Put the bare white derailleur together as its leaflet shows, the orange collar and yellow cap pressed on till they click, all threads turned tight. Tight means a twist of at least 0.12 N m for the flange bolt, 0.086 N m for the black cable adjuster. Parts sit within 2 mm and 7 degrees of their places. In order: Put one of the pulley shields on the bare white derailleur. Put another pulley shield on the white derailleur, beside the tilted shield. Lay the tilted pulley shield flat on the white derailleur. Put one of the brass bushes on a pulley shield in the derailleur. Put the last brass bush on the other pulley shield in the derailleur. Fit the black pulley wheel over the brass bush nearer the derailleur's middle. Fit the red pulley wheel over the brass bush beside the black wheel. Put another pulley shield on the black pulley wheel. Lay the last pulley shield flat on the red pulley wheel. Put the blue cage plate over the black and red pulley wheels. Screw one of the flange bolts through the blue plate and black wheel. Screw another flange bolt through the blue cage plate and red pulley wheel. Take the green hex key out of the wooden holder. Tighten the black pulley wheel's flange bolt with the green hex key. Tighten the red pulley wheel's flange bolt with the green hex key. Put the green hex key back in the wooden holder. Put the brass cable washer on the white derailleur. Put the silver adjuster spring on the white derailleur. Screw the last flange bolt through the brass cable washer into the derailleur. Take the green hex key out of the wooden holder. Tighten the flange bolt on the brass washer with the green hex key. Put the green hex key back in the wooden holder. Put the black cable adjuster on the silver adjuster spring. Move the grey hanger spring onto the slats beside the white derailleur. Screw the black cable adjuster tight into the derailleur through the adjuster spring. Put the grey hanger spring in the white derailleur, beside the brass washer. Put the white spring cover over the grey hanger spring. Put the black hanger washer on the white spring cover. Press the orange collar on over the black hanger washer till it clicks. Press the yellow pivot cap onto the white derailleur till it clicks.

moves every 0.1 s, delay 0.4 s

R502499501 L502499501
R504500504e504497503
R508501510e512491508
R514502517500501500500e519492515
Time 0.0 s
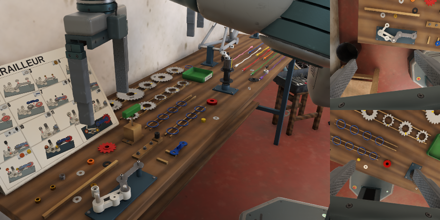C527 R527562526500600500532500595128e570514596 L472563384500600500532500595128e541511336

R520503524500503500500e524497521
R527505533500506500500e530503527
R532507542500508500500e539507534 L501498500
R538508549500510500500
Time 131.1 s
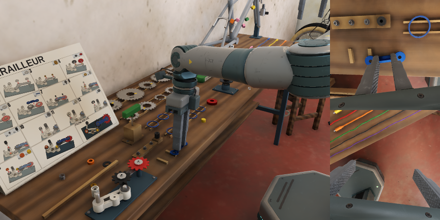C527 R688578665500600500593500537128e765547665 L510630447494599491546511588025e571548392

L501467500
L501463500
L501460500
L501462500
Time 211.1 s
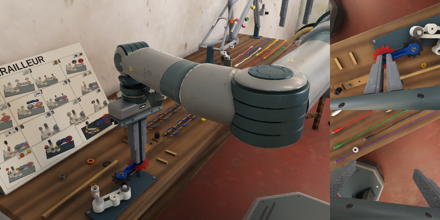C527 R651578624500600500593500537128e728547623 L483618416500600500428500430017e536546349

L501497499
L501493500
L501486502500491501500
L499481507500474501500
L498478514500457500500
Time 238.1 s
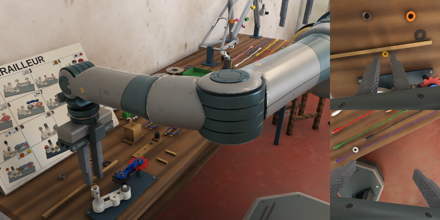C527 R651578624500600500593500537128e728547623 L455627406500600500556500583023e525551359

L501513501
L501513500
L501511500
L500509500
L501506500
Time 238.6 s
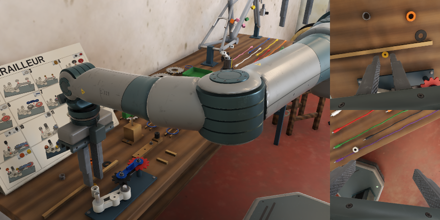C527 R652578624500600500593500537128e728547623 L455628406500600500556500583023e525551359

hold
L501503500500499500490
hold
hold
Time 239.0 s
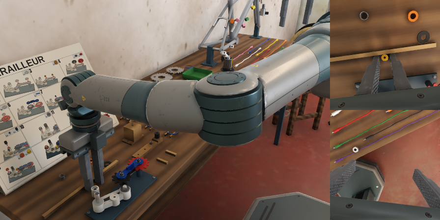C527 R652578624500600500593500537128e728547623 L455632406500600500556500583023e525552360

L501503499500500500500
hold
hold
L501496499
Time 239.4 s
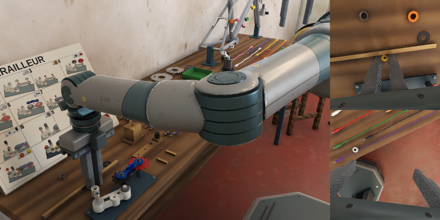C527 R652578624500600500593500537128e728547623 L455632407500600500556500583015e525552360

L501489499
L501479499
L502470498
L505460496
L509456490
L519460478
L529471465
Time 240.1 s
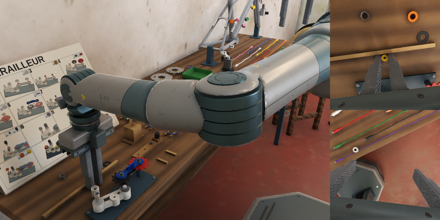C527 R651578624500600500593500537128e728547623 L455629406500600500556500583015e525551359

L537486456
L538499455
L531512463
Re499498501 L522521474e524498483
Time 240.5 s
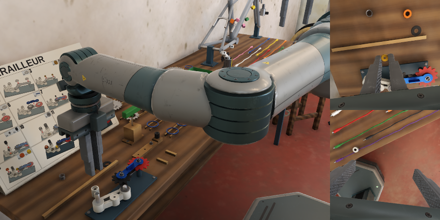C527 R651578624500600500593500537128e728547623 L458616402500600500555500583015e531548354

L512522486
L506518494
L503511498
hold
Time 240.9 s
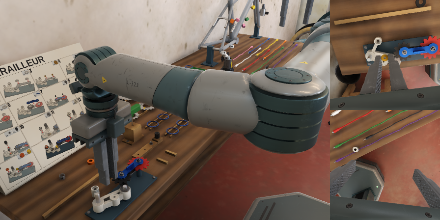C527 R652578623500600500593500537128e728547623 L470616389499600500556500583015e543545344

hold
hold
hold
L500500500
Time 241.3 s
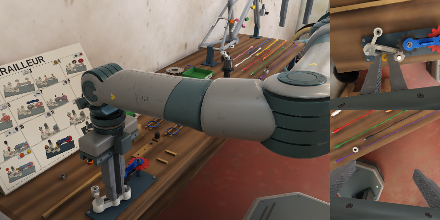C527 R651578624500600500593500537128e728547623 L472621387500600500556500583015e544546344

hold
L500502500
L500502500
L501502500
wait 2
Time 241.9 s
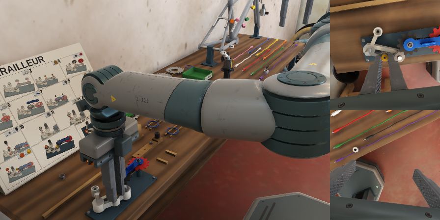C527 R651578624500600500593500537128e728547623 L472622387500600500555500583015e544546344

hold
L501499500500500500506
hold
hold
hold
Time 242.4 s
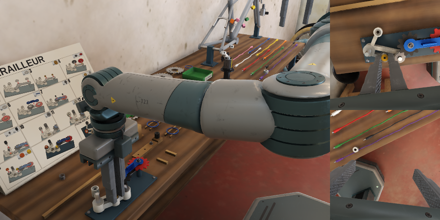C527 R651578624500600500593500537128e728547623 L472623387500600500555500583015e544546344

hold
hold
L502498502
L502495502
L503488504
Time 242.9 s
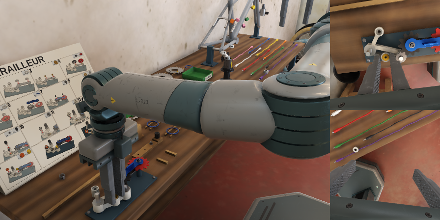C527 R651578623500600500593500537128e728547623 L471623386500600499555501583020e544546344

L505478507
L511472517
L519473531
L527479546500500500497
L533487556
L536493561
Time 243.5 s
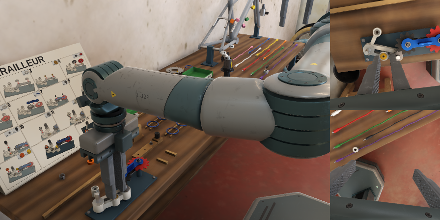C527 R652578624500600500593500537128e728547623 L473618388500600500555500583021e545545343

L538497563
L539498563
L539499564
L539498564
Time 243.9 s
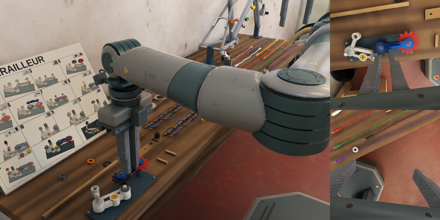C527 R652578624500600500593500537128e728547623 L480613402499600499555501583018e543545344

Re500501500 L539498564e465504532
L538498564
L538498563
L538499563
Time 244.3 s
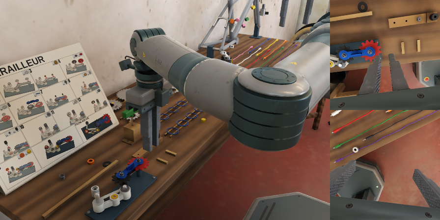C527 R652578624500600500593500537128e728547623 L492612424499600499555501583018e536547349

L538498563e458505555
L538498564e458504562
L538498564e460504566
L539498563e462504572
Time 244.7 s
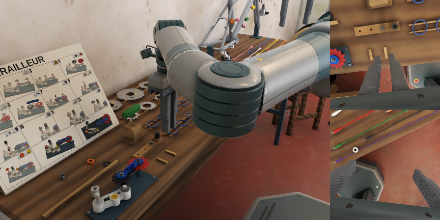C527 R652578624500600500593500537128e728547623 L504611445499600499555501583018e524548361

Re500499501 L540498563e466504577
L542501561e471504581
L543501560
L546504557
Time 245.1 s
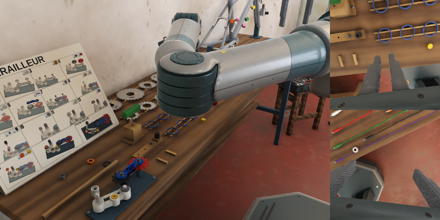C527 R652578624500600500593500537128e728547623 L517611469500600499555501583018e506550386

L548505555
L549505554
L550506554
L550506554
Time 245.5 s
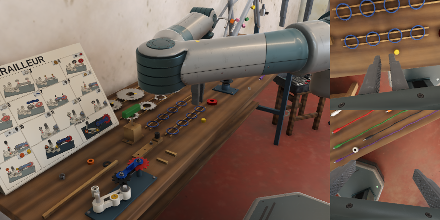C527 R652578624500600500593500537128e728547623 L529611487500600499555501583018e498551406

L550507554
L549506554
L549506554
L549506553501501500500
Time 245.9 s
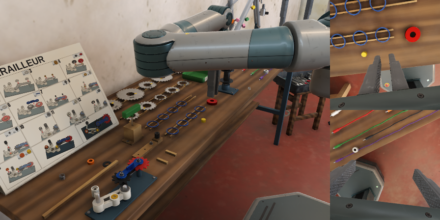C527 R652578624500600500593500537128e728548623 L546614508500600499555501583018e495554442

L550506553
L550506553
L550506554e536501566
L549506553e540503562
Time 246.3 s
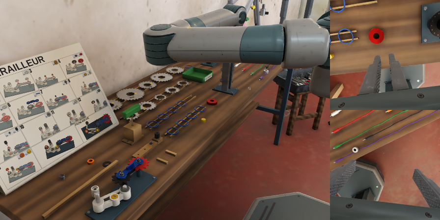C527 R652578624500600500593500537128e728547623 L562616527500600499555501583018e501556469

L547507552e540503556
L542509546
L534513537
L523514525
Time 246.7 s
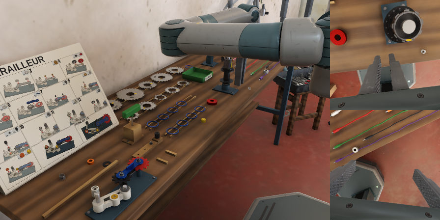C527 R652578624500600500593500537128e728548623 L576618543500600499556501583018e509558487

L512514513
L505511505
hold
hold
